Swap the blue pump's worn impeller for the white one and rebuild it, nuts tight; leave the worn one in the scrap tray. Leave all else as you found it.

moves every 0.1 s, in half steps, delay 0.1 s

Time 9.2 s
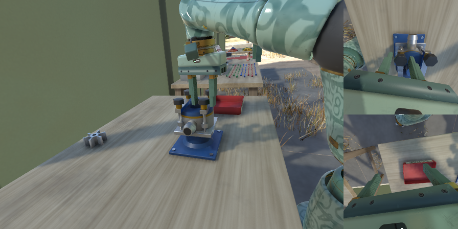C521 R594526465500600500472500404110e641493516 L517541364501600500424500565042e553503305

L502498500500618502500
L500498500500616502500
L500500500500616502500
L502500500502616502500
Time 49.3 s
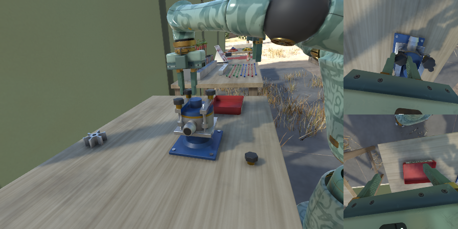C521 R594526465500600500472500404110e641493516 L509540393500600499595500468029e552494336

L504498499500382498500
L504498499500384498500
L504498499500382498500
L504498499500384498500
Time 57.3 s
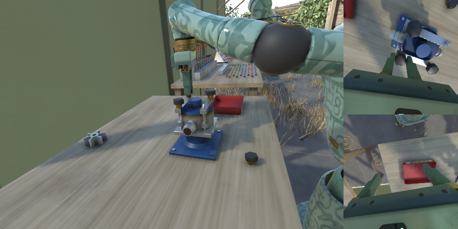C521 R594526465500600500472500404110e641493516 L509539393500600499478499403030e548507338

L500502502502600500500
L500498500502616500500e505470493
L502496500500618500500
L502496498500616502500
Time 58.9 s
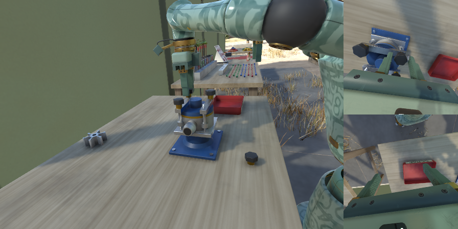C521 R594526465500600500472500404110e641493516 L509539393501600499548500588042e551496337

L502498500502618502500
L500498498502618500500
L500498498500616500500
L502498500500616502500
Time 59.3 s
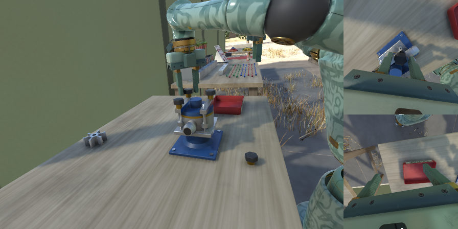C521 R594526465500600500472500404110e641493516 L509539393501600500598499517042e552494337

L502498500500618502500
L500498498500616500500
L500498500500616500500
L502500500500618500500
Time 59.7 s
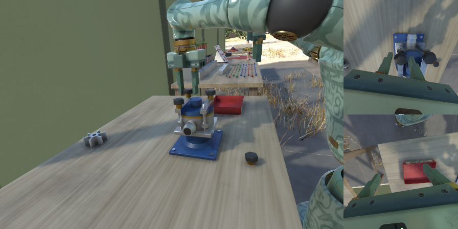C521 R594526465500600500472500404110e641493516 L509539393501600499575499434042e553492337

L502500500500564500460
L502498500500468500500
L502498500500404500500
L502498500500384500500e496512499
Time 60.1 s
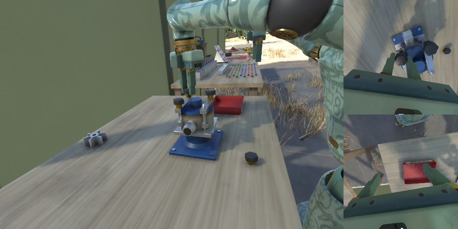C521 R594526465500600500472500404110e641493516 L509539393500600499564499423029e553492337

L502498500500382498500
L502498500500384498500
L502498500500384500500
L502498500500382500500
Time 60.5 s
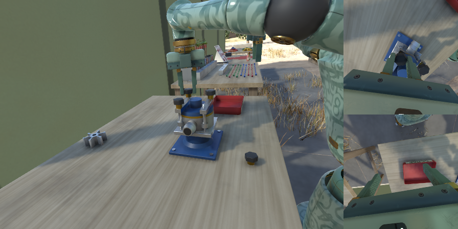C521 R594526465500600500472500404110e641493516 L509539393500600500600500502029e552494337

L504498499500382498500
L504498499500382498500
L504498499500384498500
L504498499500384498500
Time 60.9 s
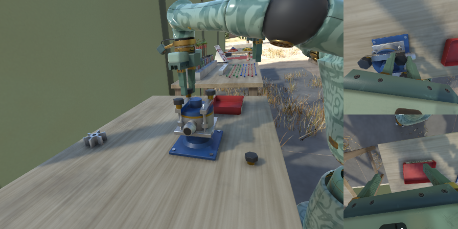C521 R594526465500600500472500404110e641493516 L508539393500600499561500579029e552495336

L504498499500382498500e494518501
L504498499500382498500
L504498499502384498500
L504498501500384498500
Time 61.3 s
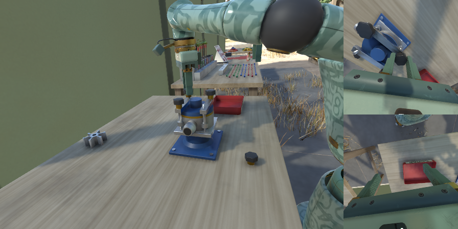C521 R594526465500600500472500404110e641493516 L508539393500600499476501597029e551498336

L504498501500382498500
L504498501502384498500
L504498501500384498500
L504498499500384498500
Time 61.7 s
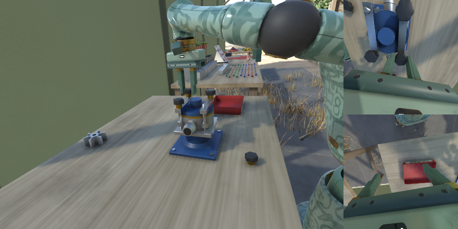C521 R594526465500600500472500404110e641493516 L509539393500600499409501542029e550500337

L504500499500384500500
L504500501500382500500
L502498502500384498500
L502498502500384498500
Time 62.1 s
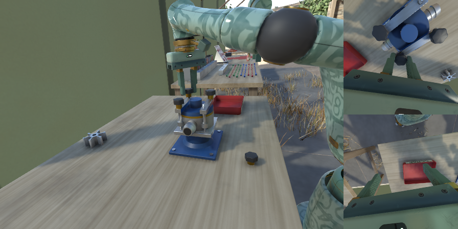C521 R594526465500600500472500404110e641493516 L509539393500600499411500455029e549502337

L504498499500394500500
L504500499500418500500
L502498500500432498500e499520504
L502498500500438498500
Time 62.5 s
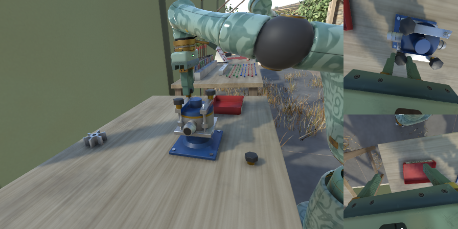C521 R594526465500600500472500404110e641493516 L509539393500600499463499407029e549505337

L502496500500460500500
L502492500500486500500
L504492499
hold
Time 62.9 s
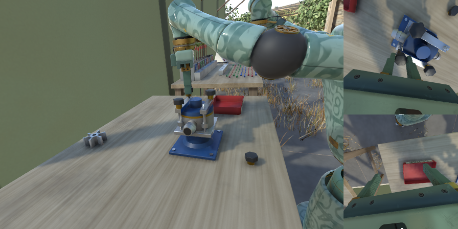C521 R594526465500600500472500404110e641493516 L509538393501600499487500401029e548509339

L502498500
hold
L502496500500504500500
L504486501500532500500
L507472505502566500500e508460501
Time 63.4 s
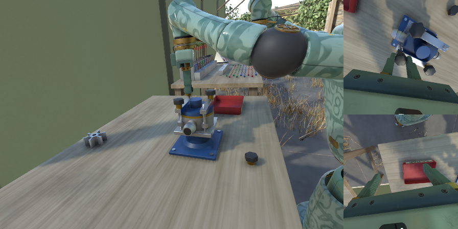C521 R594526465500600500472500404110e641493516 L509538393501600499486499401029e548509339

L520468523502588502500
L537474543500596502500
L549486560500600500500
L556494567500600500500
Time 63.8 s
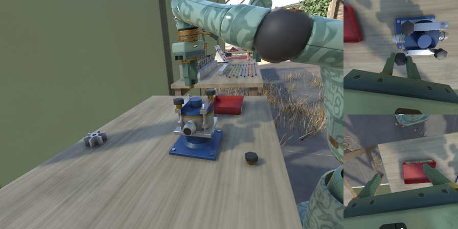C521 R594526465500600500472500404110e641493516 L513532398500600500431500428029e550501342

L560498568502600500500
L560498568502600500500
L556504565502600500500
L549516558502600500500
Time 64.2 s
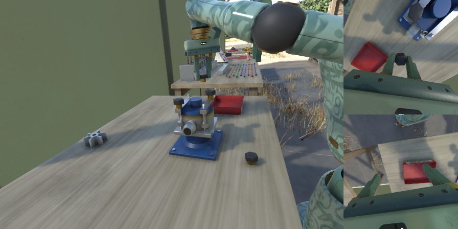C521 R594526465500600500472500404110e641493516 L525532414501600499400501497029e553498351

L529544536502600500500
L512570514502600500500
L502584500502600500500
L502588498502600502500
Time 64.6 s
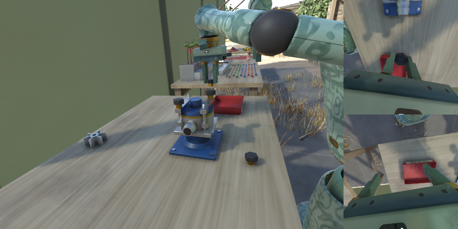C521 R594526465500600500472500404110e641493516 L532541422501600499426501568029e554501356

L502590500502600502500
L502588500502600500500e489550492
L502582500500594500500e493544495
L500572498500582502500e495538495
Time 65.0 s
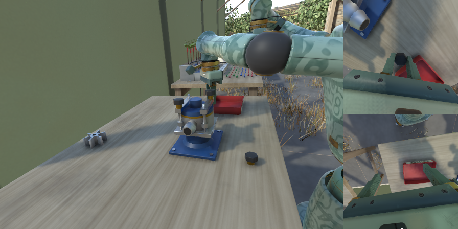C521 R594526465500600500472500404110e641493516 L533562422501600500495501600029e551512353

L502554498502552502500
L502536500502520500500
L500518500500506500500
hold
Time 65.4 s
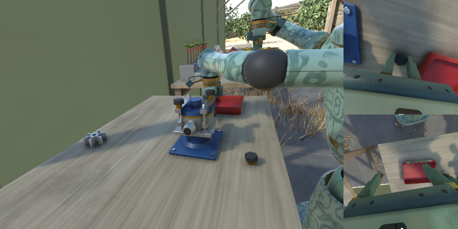C521 R594526465500600500472500404110e641493516 L533575422501600500536500593029e550519352

hold
hold
L502498498500500500515
hold
hold
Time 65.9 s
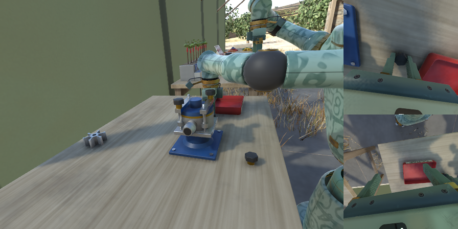C521 R594526465500600500472500404110e641493516 L533575422501600500537500593031e550519352

hold
L500488500500508500500
L500462500500526500500
L502434500500550500500
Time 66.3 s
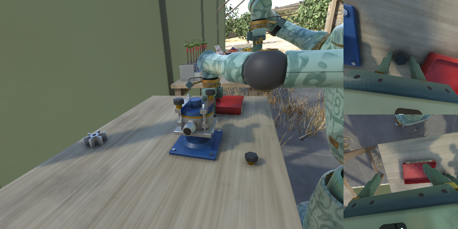C521 R594526465500600500472500404110e641493516 L532574422501600500539500592044e550518352

L502412500502578500500
L499406494502596500500
L498412488500602502500
L497420478500604502500
